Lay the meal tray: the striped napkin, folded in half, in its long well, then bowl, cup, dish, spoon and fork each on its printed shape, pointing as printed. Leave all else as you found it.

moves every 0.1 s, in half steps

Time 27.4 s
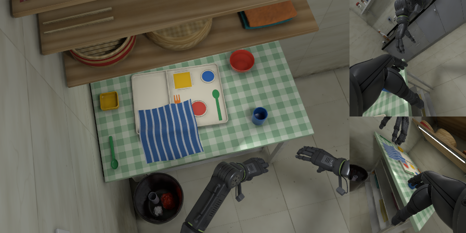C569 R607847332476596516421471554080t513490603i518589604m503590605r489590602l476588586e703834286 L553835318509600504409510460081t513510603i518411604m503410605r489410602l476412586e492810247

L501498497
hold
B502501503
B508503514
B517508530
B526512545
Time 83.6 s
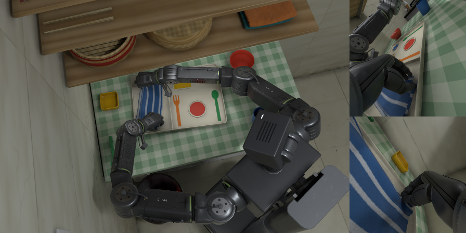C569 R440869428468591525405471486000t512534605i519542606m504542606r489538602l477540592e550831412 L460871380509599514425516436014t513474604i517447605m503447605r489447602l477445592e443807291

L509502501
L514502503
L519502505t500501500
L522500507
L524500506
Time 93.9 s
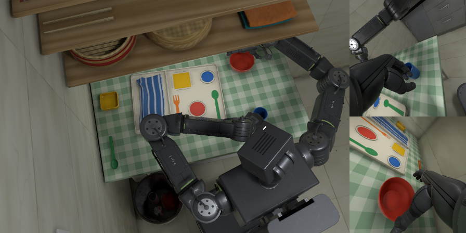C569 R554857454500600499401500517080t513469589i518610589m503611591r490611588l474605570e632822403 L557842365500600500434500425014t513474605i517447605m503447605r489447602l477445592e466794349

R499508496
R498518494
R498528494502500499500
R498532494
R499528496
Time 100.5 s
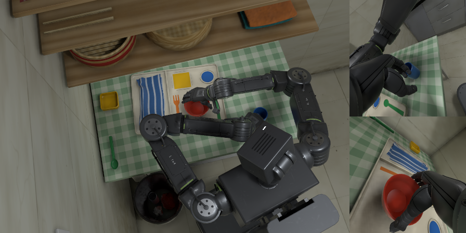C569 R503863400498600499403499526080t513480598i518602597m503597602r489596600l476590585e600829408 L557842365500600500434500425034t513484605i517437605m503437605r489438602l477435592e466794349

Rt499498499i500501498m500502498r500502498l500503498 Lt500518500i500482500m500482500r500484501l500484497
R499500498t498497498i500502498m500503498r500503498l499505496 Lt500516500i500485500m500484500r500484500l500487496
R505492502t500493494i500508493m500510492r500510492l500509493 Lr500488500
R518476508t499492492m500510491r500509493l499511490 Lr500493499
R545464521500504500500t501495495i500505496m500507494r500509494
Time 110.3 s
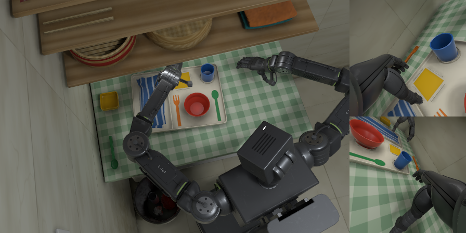C569 R561854431495600502413494550080t513470591i518608591m503608593r489609590l475602574e653815390 L479852431499600507488507401072t513503604i518418606m503419605r489418602l477418589e449806335

L341520450502478499500
L342520452502478499500
L344522451502478499500e465514438
L342520452502478499500e471506443
L343520450502478499500
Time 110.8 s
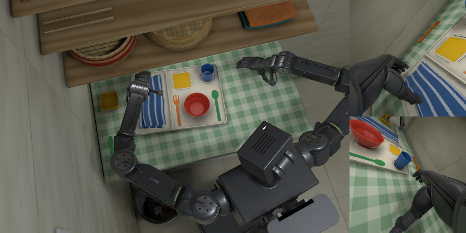C569 R561854431495600502413494550080t513470591i518608591m503608593r489609590l475602574e653814390 L447857422499600508503508400072t513503604i518418606m503419605r489418602l477418589e439809320

L344520451503480501500
L348520452503482501500
L354518456503484501500
L371518460503488501500
L393516467
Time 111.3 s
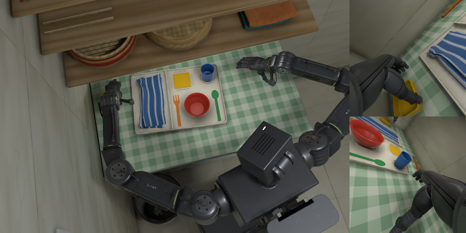C569 R561854431495600502413495550080t513470591i518608591m503608593r489609590l475602574e653815390 L416861413499600510515510402072t513503604i518418606m503419605r489418602l477418589e437813314

L421518473501496502500
L443516481
L468510489
hold
L496500495
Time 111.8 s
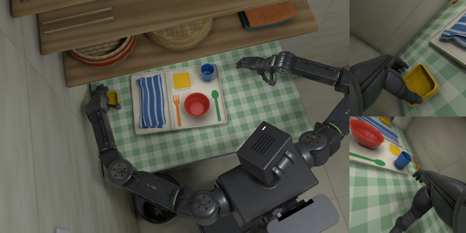C569 R561854431495600502413495550080t513470591i518608591m503608593r489609590l475602574e653815390 L404864410498599510517510402072t513503604i518418605m503419605r489418602l477418589e437815315

hold
hold
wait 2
L502498499
L504498500
hold
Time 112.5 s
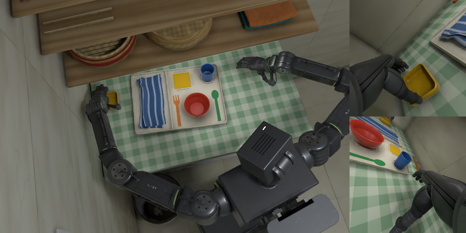C569 R561854431495600502413495550080t513470591i518608591m503608593r489609590l475602574e653815390 L404864410498599510517510402072t513503604i518418606m503419605r489418602l477418589e437816315

hold
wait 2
Li500498499
Lt500507498i500491496m500495498r500497499l500499500
Lt500518494i500481491m500485494r500489497l499494497
Lt498523489i500476487m500480492r500480492l498487492
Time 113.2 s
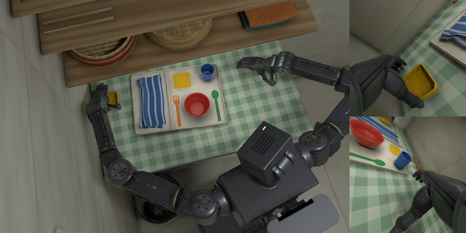C569 R561854431495600502413495550080t513470591i518608591m503608593r489609590l475602574e653815390 L404864410498599510517510402081t513515601i518405600m503409602r489412600l476415588e437816315

Lt499520488i500480488m500480491r500478489l498481486
Li500489492m500484490l498483485
Lt501505494r500490493l499490490
Lt501502497r500494496
Ll500497496
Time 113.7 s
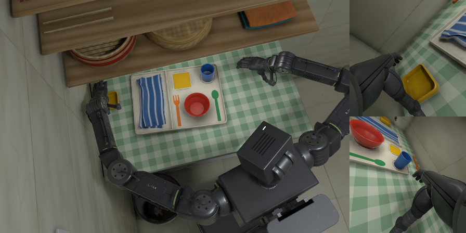C569 R561854431495600502413495550080t513470591i518608591m503608593r489609590l475602574e653815390 L404864410498599510517510402081t513531590i518390590m503390591r489390589l474396572e437816315

L502502499t500495504i500506504m501506505r500507505l502506506
L504512499499500498500t500490508i500511509m501512509r500512509l502511510
L506520500t500489509i500511509m500511509r500512509l502511510
L506526498t500492506i500511508m500511508r500510507l500504504
L504526499t500495503i500506504m500505503r500505503l499501501
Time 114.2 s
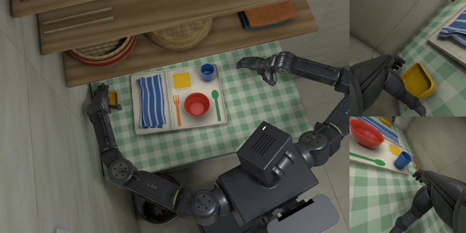C569 R561854431495600502413495550080t513470591i518608591m503608593r489609590l475602574e653815390 L404867410499600510517510402081t513519599i518403600m503403602r489404599l477409584e438817315

L504522499500502500500t500496502i500505503m500505503r500504502e505506509
L502516499m500501500
Lt500501498i500505502m500503501
Lt500505497i500501500m500501500
L501500497t500499501m500499500
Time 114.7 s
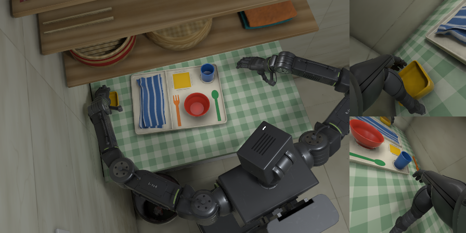C569 R561854431495600502413495550080t513470591i518608591m503608593r489609590l475602574e653815390 L405870410499600510516510402081t513519598i518408602m504407603r489406600l476408583e438818316

Lt500495503i500502501m499500500
Lt500488504i500505502m500502500
Lt500484504i500507503m500505502
Lt500498501i500500501m500501501r500502501l501505503
Lt500502501i500501501m500503502r500504502l501506504
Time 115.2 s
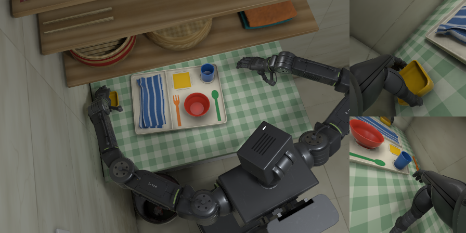C569 R561854431495600502413495550080t513470591i518608591m503608593r489609590l475602574e653815390 L405870410499600510516510402081t513508603i518411604m503409604r489407600l476411585e438818316

Lt500509497i500506501m500503501r500504502
Li500504501m500504501r500504501
Li500501500m500504500r500504501l500503502
Li500498500m500506500r500506500l500503502
Lm500506500r500505500l500503502
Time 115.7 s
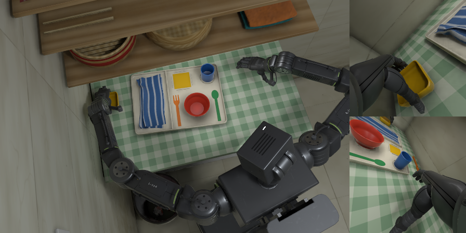C569 R561854431495600502413495550080t513470591i518608591m503608593r489609590l475602574e653815390 L405870410499600509516510402081t512516600i518413605m503416605r489415602l477417588e438818316

Lm500506500r500505500l500504502
Lt500495502i500501500m500501500r500505500
Lt500486505i500504501m500502500
Lt500481506i500506501m500503500r500502500
Lt500480506i500507502m500505501r500503500
Li500507502m500506501r500505501
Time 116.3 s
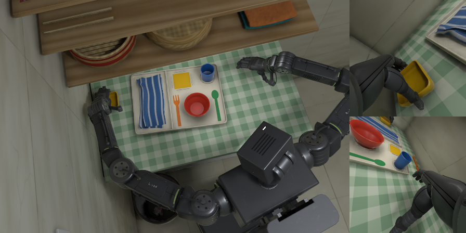C569 R561854431495600502413495550080t513470591i518608591m503608593r489609590l475602574e653815390 L405870410499600509516509402081t513510603i518415606m503417605r489417602l477420590e438818316

Lt500485504i500508502
L502496499
L506480500t499486503
L518460502
L550446513
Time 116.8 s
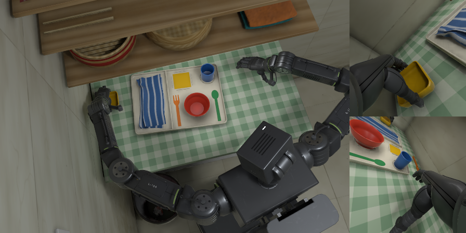C569 R561854431495600502413495550080t513470591i518608591m503608593r489609590l475602574e653815390 L405868411499600509516509402079t513508604i518416606m503418606r489418602l477420590e438817316

L587444526
L620456537
L639468542500502500500t498487503m501506500r501504500e504470516
L649478547
L654484547
